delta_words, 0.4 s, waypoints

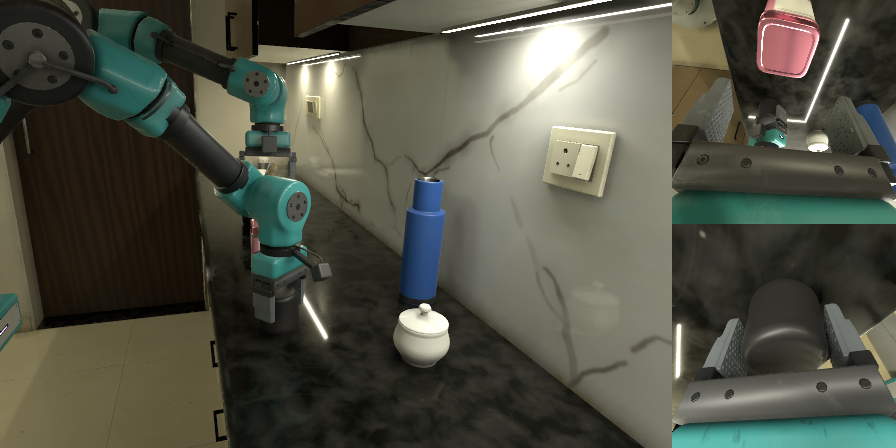R -85 368 703, 0 100 0, -52 0 -85, 73. L -145 192 956, 2 99 -13, 97 1 24, 94. Camera 409, 1 29 96, 100 -4 0

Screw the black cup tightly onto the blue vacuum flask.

R left 1 up 21 near 2 close 10 L right 0
